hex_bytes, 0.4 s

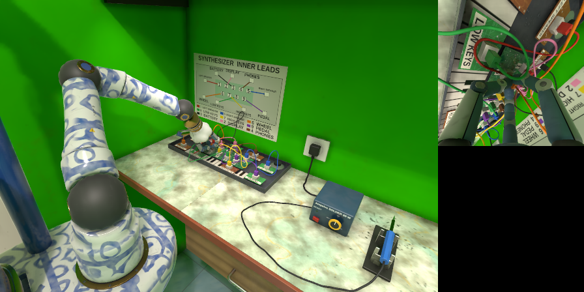R -22 498 932, 38 80 47, 50 -60 62, 4, tips 0 -6 143, 12 3 145, -12 3 144. Base. Camera 1427, 1 47 88, 100 -3 0

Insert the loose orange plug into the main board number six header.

7FF7DF824800800800FFF800800800800800800800800800800800800
